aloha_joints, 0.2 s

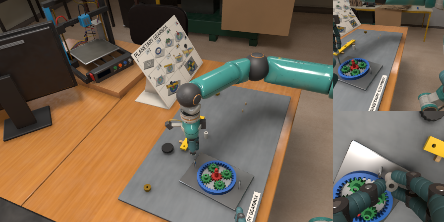R joints 110 50 -62 81 87 -99 136, 596 -129 839, 0 0 -100, 14 -99 0, 4, tips 0 -10 145, 12 11 147, -12 10 147. L joints 42 45 26 125 -58 89 -129, 374 170 958, -4 -96 -26, -100 5 -5, 126, tips 0 75 145, 12 -74 147, -12 -74 147. Torso joints 335. Base. Camera 474 504 1575, 22 -73 -65, -97 -20 -12
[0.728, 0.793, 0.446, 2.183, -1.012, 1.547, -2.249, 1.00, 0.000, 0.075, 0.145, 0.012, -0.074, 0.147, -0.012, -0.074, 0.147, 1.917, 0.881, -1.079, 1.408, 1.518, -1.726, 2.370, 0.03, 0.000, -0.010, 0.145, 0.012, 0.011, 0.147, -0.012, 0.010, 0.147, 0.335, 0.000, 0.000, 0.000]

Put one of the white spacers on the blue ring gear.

[0.727, 0.793, 0.445, 2.184, -1.013, 1.547, -2.249, 1.00, 0.000, 0.075, 0.145, 0.012, -0.074, 0.147, -0.012, -0.074, 0.147, 1.921, 0.855, -1.077, 1.420, 1.514, -1.727, 2.400, 0.00, 0.000, -0.002, 0.142, 0.012, 0.004, 0.144, -0.012, 0.003, 0.143, 0.335, 0.000, 0.000, 0.000]
